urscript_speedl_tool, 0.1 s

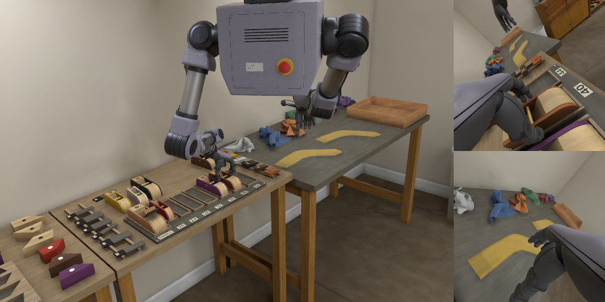R 311 681 1835, -6 100 -4, 38 6 92, 96, tips 15 -12 123, 26 105 124, 5 106 125, -16 106 122, -40 102 103. L -59 788 1607, 0 100 1, -72 1 -69, 63, tips 15 -9 125, 24 -86 126, 5 -86 125, -11 -40 64, -27 -38 57. Base. Camera 1698, -2 39 92, 100 6 0

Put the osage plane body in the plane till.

speedl(in_tool([0.000, 0.000, 0.000, 0.00, 0.00, 0.00]), a=5) # right
rq_move(0) # right
set_thumb([0.000, 0.000, 0.000]) # right
set_index([0.000, 0.000, 0.000]) # right
set_middle([0.000, 0.000, 0.000]) # right
set_ring([0.000, 0.000, 0.000]) # right
set_little([0.000, 0.000, 0.000]) # right
speedl(in_tool([-0.028, 0.043, -0.056, -0.01, -0.01, -0.39]), a=5) # left
rq_move(99) # left
set_thumb([0.000, 0.000, 0.000]) # left
set_index([0.000, 0.000, 0.000]) # left
set_middle([0.000, 0.010, -0.001]) # left
set_ring([0.002, 0.003, 0.011]) # left
set_little([0.000, 0.000, 0.000]) # left
set_base([0.000, 0.000, 0.00])
